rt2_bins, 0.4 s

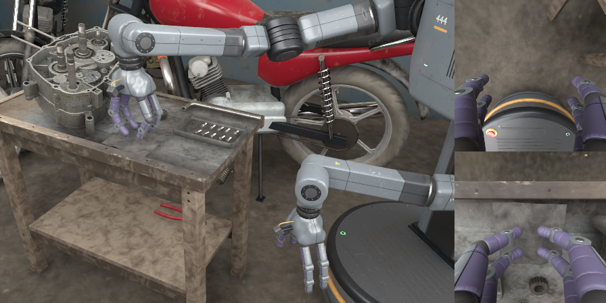R 824 -317 690, 0 1 -100, 73 -69 0, 27, tips 22 -23 176, 22 23 176, -22 23 176, -22 -23 175. L 452 5 375, 0 0 -100, 0 -100 0, 151, tips 22 88 176, 22 -88 176, -22 -88 176, -22 88 176. Camera 943 741 1248, -29 -80 -52, -94 33 2

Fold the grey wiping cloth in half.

0 128 128 116 128 128 124 208 128 128 128 128 128 128 128 128 128 128 128 128 128 128 128 128 128 128 0 128 128 128 128 128 128 128 128 128 128 128 128
